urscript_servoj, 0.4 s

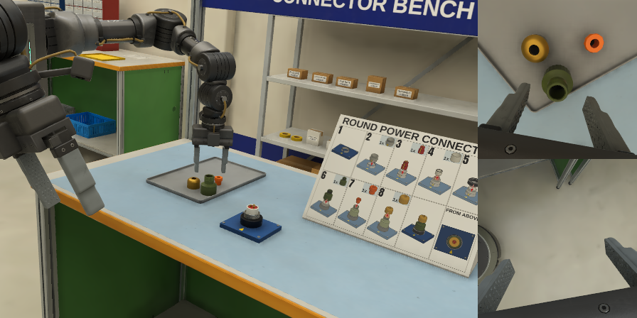R joints 1 117 15 143 -63 7 -73, 384 -426 305, 42 2 -91, 66 -69 30, 110. L joints 97 45 -113 100 -72 2 63, 514 347 81, 0 0 -100, 99 15 0, 65. Torso joints 849. Base. Camera 575 -962 551, 1 95 -32, 100 1 8
servoj([0.0230, 2.0407, 0.2595, 2.4906, -1.0970, 0.1162, -1.2801]) # right
rq_move(0) # right
servoj([1.7013, 0.7803, -1.9763, 1.7492, -1.2480, 0.0407, 1.1056]) # left
rq_move(104) # left
set_torso([0.849])
set_base([0.000, 0.000, 0.0000])

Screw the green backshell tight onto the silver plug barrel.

servoj([0.0248, 2.0395, 0.2586, 2.4908, -1.0979, 0.1165, -1.2809]) # right
servoj([1.6071, 0.7666, -1.9875, 1.7001, -1.1808, -0.0203, 1.0726]) # left
set_base([0.000, 0.000, -0.0002])
